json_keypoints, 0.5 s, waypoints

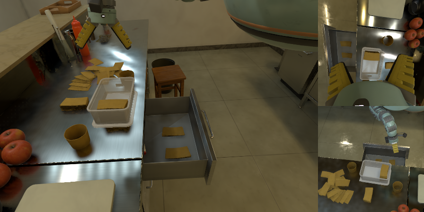R 107 446 542, -21 11 -97, -24 96 16, 85. Camera -386 303 725, 77 0 -63, -3 -100 -5
{"arm": {"points": [132.3, 432.9, 658.2, 119.8, 395.8, 533.1, 94.5, 496.5, 550.1]}}

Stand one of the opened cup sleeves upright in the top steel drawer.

{"arm": {"points": [107.7, 477.7, 629.9, 61.2, 476.9, 516.4, 76.9, 524.7, 520.8]}}
